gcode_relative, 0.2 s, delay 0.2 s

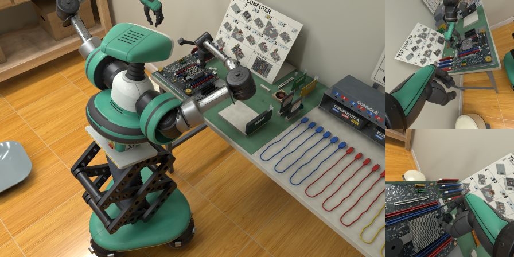R 517 66 918, 0 0 -100, 77 64 0, 18, tips 16 24 124, 17 70 125, 7 44 66, -10 42 58, -22 41 53. L 456 365 1024, 1 0 -100, -49 87 0, 13, tips 15 -33 125, 24 -61 126, 7 -61 126, -10 -41 66, -21 -39 59. Base. Camera -416 -951 1964, 44 51 -74, 76 -65 -1

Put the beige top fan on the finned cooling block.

T1 G91 G1 X0.1 Y0.0 Z3.8 A0.0 B0.0 C0.0 S19.6
T1 M100 (middle) 0.2 0.2 -0.5
T1 M100 (little) 0.4 -0.2 2.1
T2 G91 G1 X0.0 Y0.0 Z0.0 A0.0 B0.0 C0.0 S13.7
